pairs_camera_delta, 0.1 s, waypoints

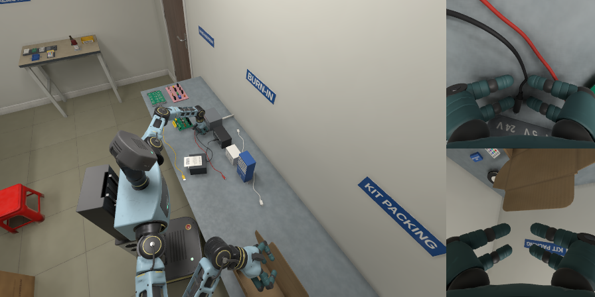R 163 394 654, 80 44 40, 1 -68 73, 25, tips 19 -20 109, 19 20 109, -19 20 109, -19 -20 109. L -175 -125 1577, -2 63 78, -78 -49 38, 17, tips 19 16 108, 19 -17 108, -19 -17 108, -19 16 108. Base. Camera 1146, 2 -63 -78

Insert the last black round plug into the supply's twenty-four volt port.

R: position x=+0 y=-1 z=+1 rotation rx=-0.3 ry=-0.1 rz=-0.5 grip=+1 thumb thumb_x=+0 thumb_y=+0 thumb_z=-1 index index_x=+0 index_y=+0 index_z=+0 middle middle_x=+0 middle_y=+0 middle_z=+0 ring ring_x=+0 ring_y=+0 ring_z=+0 | L: position x=+0 y=+1 z=+1 rotation rx=-0.1 ry=+0.4 rz=+0.6 grip=-9 thumb thumb_x=+0 thumb_y=-4 thumb_z=+1 index index_x=+0 index_y=+5 index_z=+1 middle middle_x=+0 middle_y=+4 middle_z=+1 ring ring_x=+0 ring_y=-4 ring_z=+1 | base forward=+0 left=+0 turn_left=+0.0
